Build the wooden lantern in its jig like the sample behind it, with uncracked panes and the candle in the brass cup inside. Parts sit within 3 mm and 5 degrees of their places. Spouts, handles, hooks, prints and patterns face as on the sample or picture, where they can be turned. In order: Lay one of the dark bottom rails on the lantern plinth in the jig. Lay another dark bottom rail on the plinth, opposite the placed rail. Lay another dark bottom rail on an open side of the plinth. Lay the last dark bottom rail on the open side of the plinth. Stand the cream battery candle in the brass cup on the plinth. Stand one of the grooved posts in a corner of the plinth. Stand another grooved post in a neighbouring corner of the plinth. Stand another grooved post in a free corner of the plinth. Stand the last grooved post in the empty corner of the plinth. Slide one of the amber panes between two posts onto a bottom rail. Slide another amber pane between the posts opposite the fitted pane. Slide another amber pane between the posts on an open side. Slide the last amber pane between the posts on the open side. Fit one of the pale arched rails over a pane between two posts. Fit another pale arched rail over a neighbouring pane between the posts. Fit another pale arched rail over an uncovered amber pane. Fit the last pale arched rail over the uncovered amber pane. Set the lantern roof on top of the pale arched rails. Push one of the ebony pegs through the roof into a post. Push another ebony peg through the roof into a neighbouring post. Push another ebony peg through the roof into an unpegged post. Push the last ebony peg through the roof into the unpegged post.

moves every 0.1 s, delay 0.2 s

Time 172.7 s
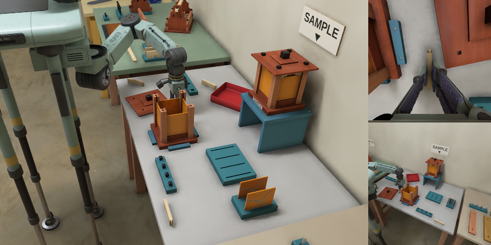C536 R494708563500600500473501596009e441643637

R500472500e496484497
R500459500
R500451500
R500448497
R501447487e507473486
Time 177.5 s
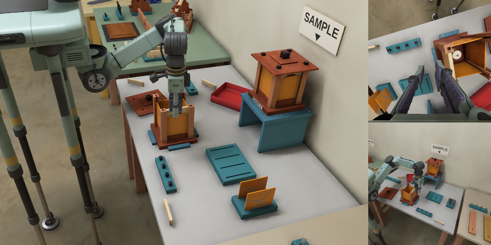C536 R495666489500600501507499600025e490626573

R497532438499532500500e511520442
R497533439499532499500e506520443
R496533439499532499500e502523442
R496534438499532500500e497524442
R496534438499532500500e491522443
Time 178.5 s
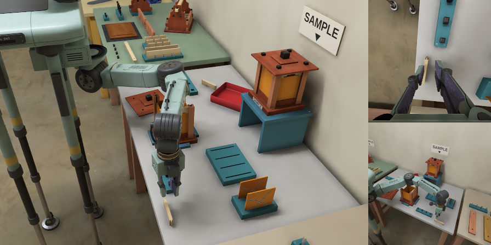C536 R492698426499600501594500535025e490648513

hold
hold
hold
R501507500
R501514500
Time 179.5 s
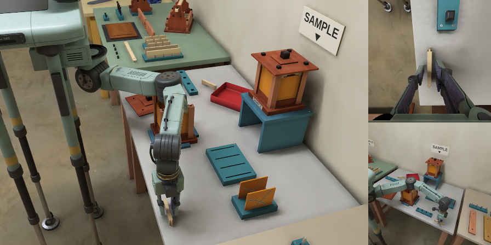C536 R492708421500600500596500528025e490653512

R500500501500501500475
hold
R500500500
hold
hold
hold
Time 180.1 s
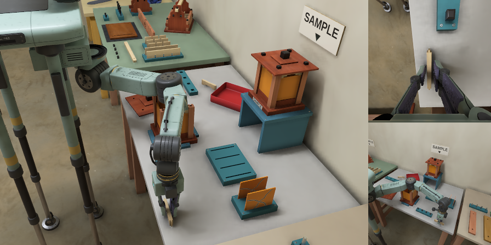C536 R492708422500600500596500527010e490653512

hold
hold
hold
hold
R500497500
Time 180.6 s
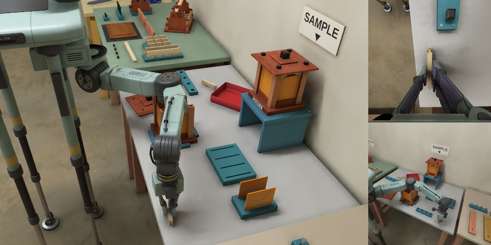C536 R492708422500600500596500527009e490653512

R500493501
R501486505
R502479511
R504471524500499500500e508482523
R505467537e511478534
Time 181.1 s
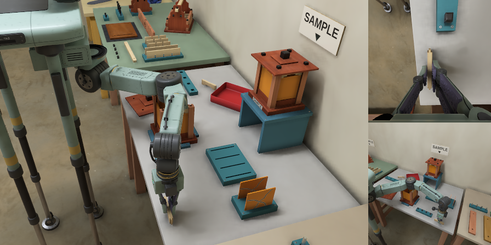C536 R492704423500600500596500527009e491650514

R507465548
R507464555
R508463559e509482553
R508462559e504480552
R508464557502499501500e500482550
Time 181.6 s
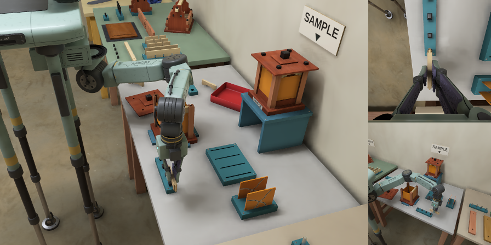C536 R495685446500600499596500528009e496640539

R508465558
R508468559
R508474558
R508482557e491495550
R508489557501499500500e483487554
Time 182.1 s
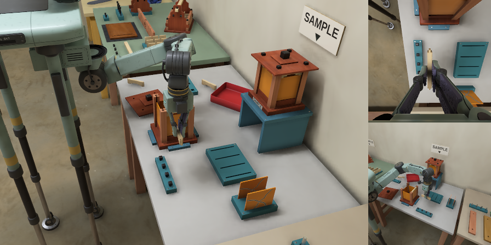C536 R499667478500600500596500529009e495634566

R508494558e480491555
R508498558e482503551
R508500556e478501549
R508501554501499501500e473496546
R506502544e478500536
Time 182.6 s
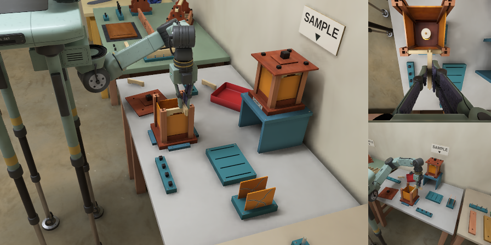C536 R503663509501600500595499530009e484632595

R504504532e486506524
R503504518e493505513
R501503507
R500502501
hold
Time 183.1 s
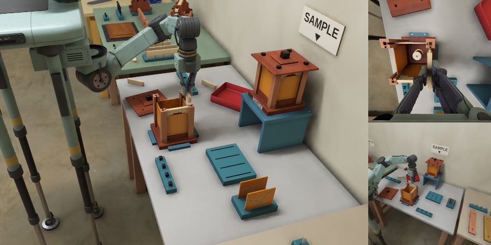C536 R505664527500600501595500531009e477633607

hold
hold
R500502500
R500505500
R500507500
R500509500
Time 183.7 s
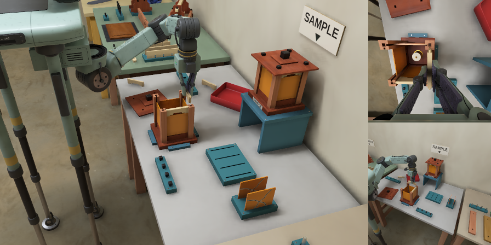C536 R505665527500600501595500531009e477634607

R500512500
R500515500e496499505
R500513500e493493505
R500510500e493492504
R500505500e496496502
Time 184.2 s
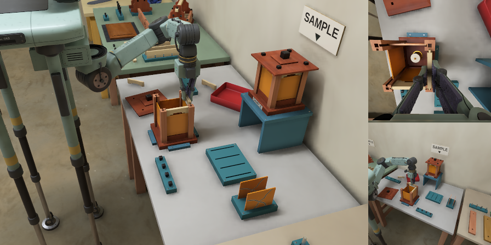C536 R505671527500600501595500531009e476634609

Re499499501
hold
hold
R500501500500500500512
hold
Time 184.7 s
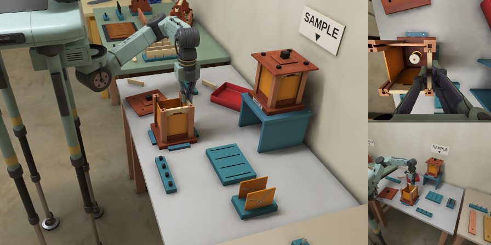C536 R505673527500600500595500531009e475633609

hold
hold
hold
hold
hold
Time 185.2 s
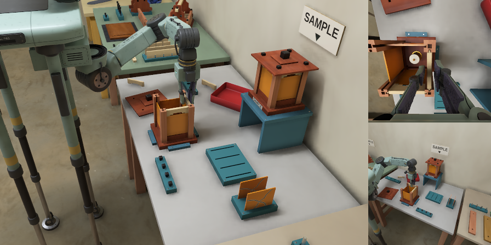C536 R505673527500600500595500531021e475633609

hold
R500492500
R500485501500500500504
R501480506
R504479513500498500500
R509486526500496500500e486496513
R513495539500494500500e481502521
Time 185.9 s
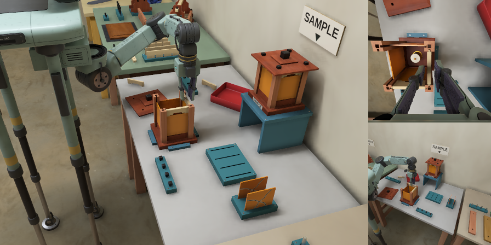C536 R505667529500600500595500531025e474631610

R516500550500492500500e478509527
R517503555500492500500e475509527
R518509558500491500500e468500526
R518515558501491500500e469501523
R518521557501492500500e476512521
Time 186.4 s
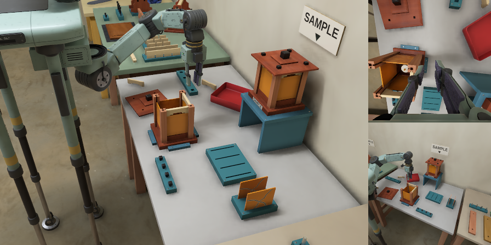C536 R513665553500600500590500543025e460633623

R519527556500492500500e479516519
R519531557500491500500e476505515
R518532558501491499500e478505513
R518532558501491499500e485513512
R518532556500491499500e491518510
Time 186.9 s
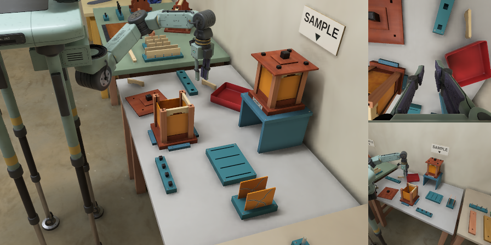C536 R523679584499600500582501557025e448638632

R519533557500491499500e494519508
R518532554501492499500e497519506
R515528545501493500500e501515503
R511522533501495500500
R507515519501497499500
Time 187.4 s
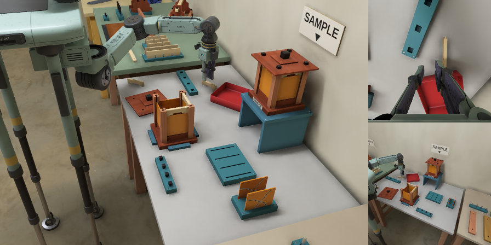C536 R531695614500600499572501570025e445647636

R504509508
hold
hold
R500500499
hold
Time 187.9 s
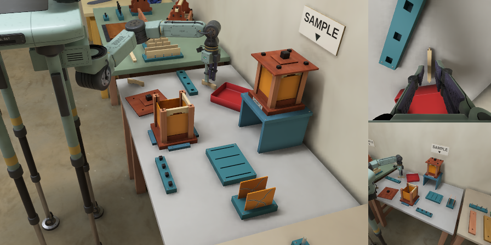C536 R534701621500600500569500572025e445650637

R500502500
R500507500
R500513499
R500515499
R500514500
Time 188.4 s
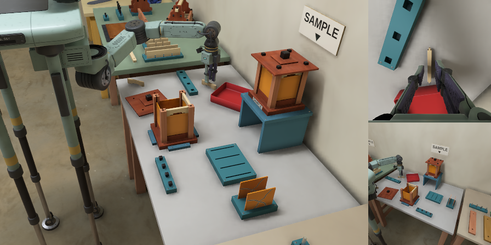C536 R534703621500600500569500572025e445652637

R500508500
R500503500
hold
R500500500500500500475
hold
hold
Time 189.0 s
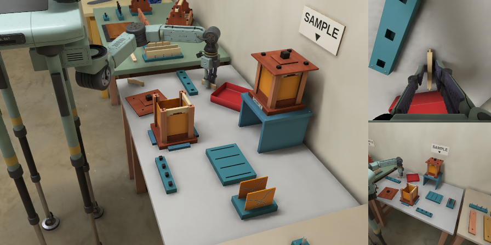C536 R534708621500600500569500572025e445654637

hold
hold
hold
hold
hold
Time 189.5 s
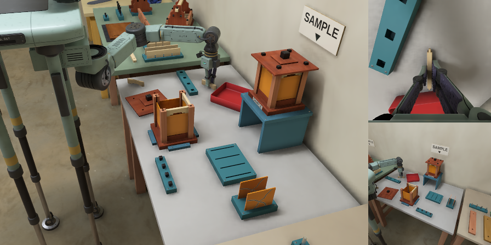C536 R534708621500600500569500572009e445654637

hold
hold
R499496499
R498492496e498493500
R493485487500502500500e496489500
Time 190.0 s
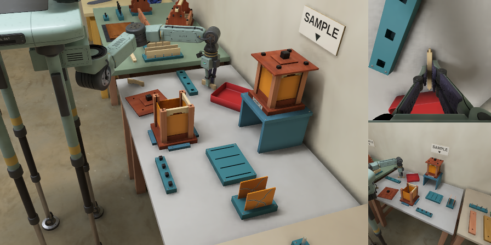C536 R534708621500600500569500572009e445654637

R487479477500503500500e495487500
R480472464500505501500e492484500
R475466454500506501500e493481499
R472463449499507501500e496480497
R472462448499507501500e498478495
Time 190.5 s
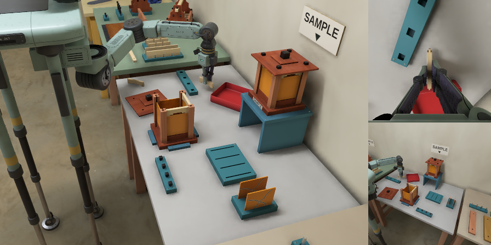C536 R527697609500600500573499568009e442646637

R472462448499508501500e501478493
R471462447499508501500e504478491
R472463448499507501500e507477489
R472463447500507501500e510476487
R472468448499507501500e512478485
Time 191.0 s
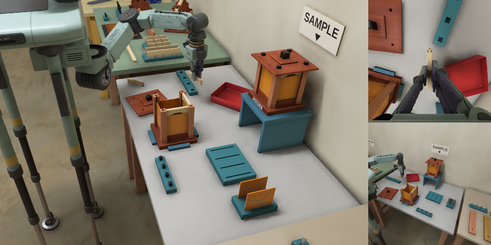C536 R512677580501600500582499558009e442633633

R472474448499508501500e512479484
R472481447499508501500e515481482
R473488447499507500500e520486481
R472494447499507500500e531498480
R472498447499507501500e535500477
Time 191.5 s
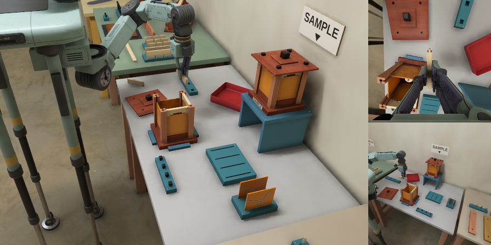C536 R497663552500600501589499546009e450622624

R473501448499507501500e539503473
R473503450499507501500e535499470
R478505460499506501500e528500473
R484506469499504500500e527508477
R491506482499503500500e520511485
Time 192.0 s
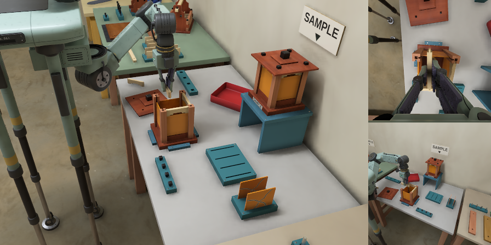C536 R483663525500600501594500534009e468622610

R496504493
R499502498
hold
hold
hold
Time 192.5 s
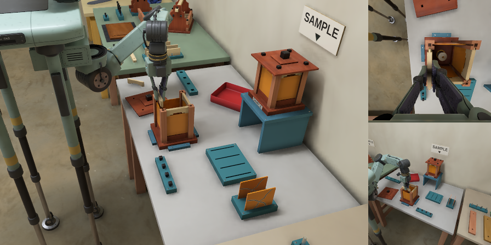C536 R480665519500600500595500531009e473625606

R500502500
R500505500
R500508500
R500509500
R500512500
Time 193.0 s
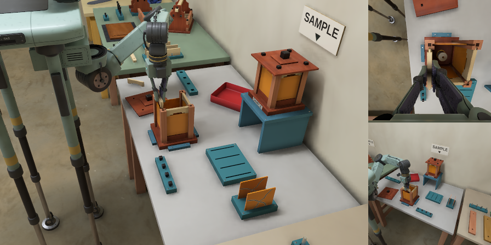C536 R480667518500600500595500531009e473625606

R500515501
R500514501
R500510500
hold
hold
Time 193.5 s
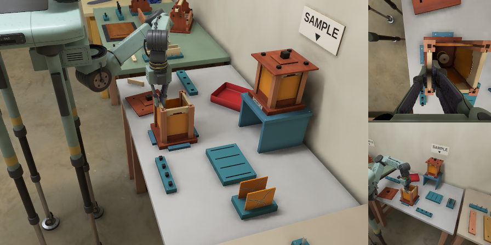C536 R480673519500600500595500531009e474628607

hold
R500500500500500500512
hold
hold
hold
hold
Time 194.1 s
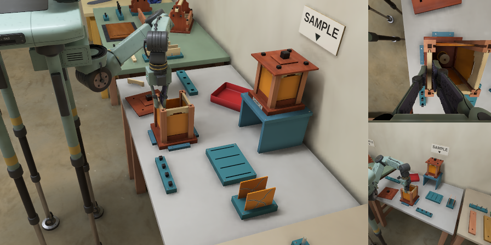C536 R480673519500600500595500531019e474628607

hold
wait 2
R500493500
R500484500
R500474500e495488497
R500469500e494485496
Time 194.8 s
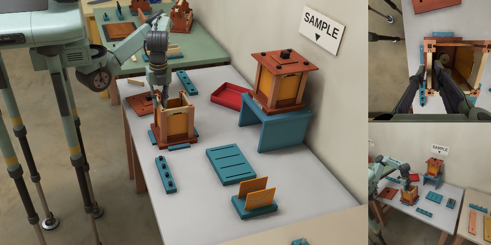C536 R480671519500600500595500531021e474627607

R499473500
R500482500
R501492500
hold
hold
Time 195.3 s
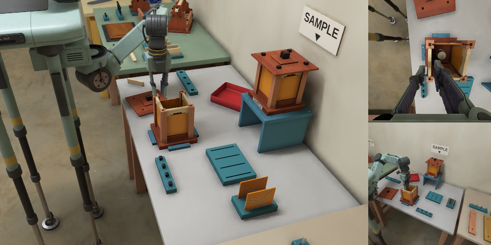C536 R480659519500600500595500531021e472622605

hold
B496501500
B486505500
B473509500
B459514500
B450517501
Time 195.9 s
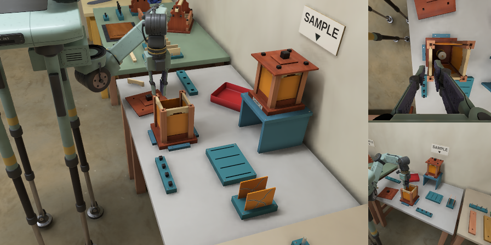C536 R476659519499600500595500531021e466622605

B444519501
B444518501
B448517500
B457514500
R500500500 B469510500
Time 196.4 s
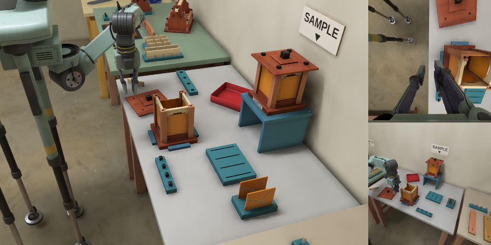C536 R446658519500600500595500531021e436622606

B483506500
hold
hold
hold
hold
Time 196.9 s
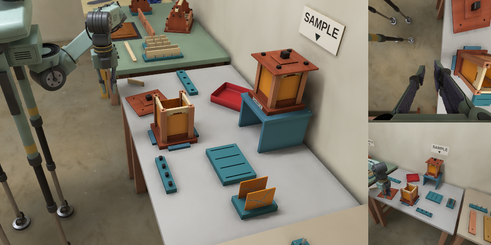C536 R434658519500600500595500531021e426622606

hold
hold
hold
R500499508500498500500
R501499518500496500504
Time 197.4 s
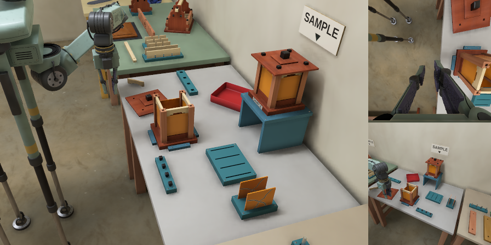C536 R434658519500600500595500531021e427622606

R503500533500492500500
R504501546500489500500
R505502556500487500500e464519543
R505505561500486500500e451512542
R505512561501485500500e443509539
